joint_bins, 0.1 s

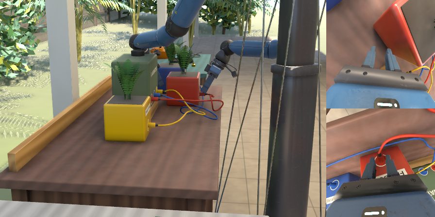R joints -25 -1 90 22 -69 -32, 430 33 885, 16 46 -87, -80 58 16, 30. L joints 8 32 47 20 -96 90, 557 210 905, -22 -37 -90, -95 -11 28, 30. Torso joints 825. Base. Camera -1337 1180 1361, 85 -45 -26, -47 -88 -1

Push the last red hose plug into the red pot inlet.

132 124 144 128 115 129 81 129 131 129 118 131 127 83 128 128 128 128
